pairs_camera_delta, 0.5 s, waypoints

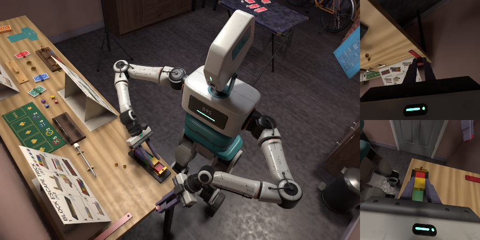R -131 206 1274, 47 84 27, -66 54 -53, 35. L -83 370 1065, -72 61 34, 34 73 -59, 21. Base. Camera 1192, 8 -65 -76

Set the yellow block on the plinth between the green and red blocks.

R: position x=+1 y=+9 z=+16 rotation rx=-4.5 ry=-2.8 rz=+2.5 grip=-10 | L: position x=+0 y=+0 z=+0 grip=-21 | base forward=+0 left=+0 turn_left=+0.0
